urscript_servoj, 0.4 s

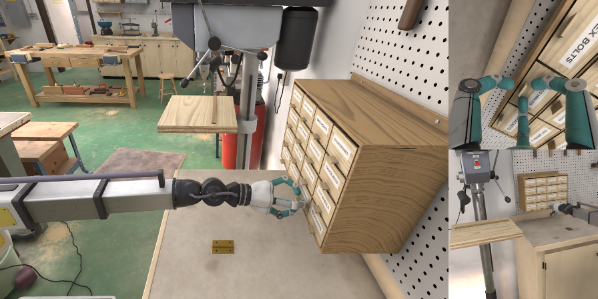R joints 85 145 148 -32 -10 33, 119 -974 147, 0 -99 -14, 0 -14 99, 31, tips 0 -25 133, 20 11 133, -20 11 133. Torso joints 611. Camera -362 -738 606, 85 -3 -52, -2 -100 3
servoj([1.4774, 0.145, 0.148, -0.5641, -0.1677, 0.5691])
rq_move(199)
set_thumb([0.000, -0.025, 0.133])
set_index([0.020, 0.011, 0.133])
set_middle([-0.020, 0.011, 0.133])
set_torso([0.611])

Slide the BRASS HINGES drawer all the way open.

servoj([1.4775, 0.147, 0.150, -0.5652, -0.1665, 0.5701])
rq_move(222)
set_thumb([0.000, -0.020, 0.133])
set_index([0.013, 0.007, 0.133])
set_middle([-0.014, 0.008, 0.132])
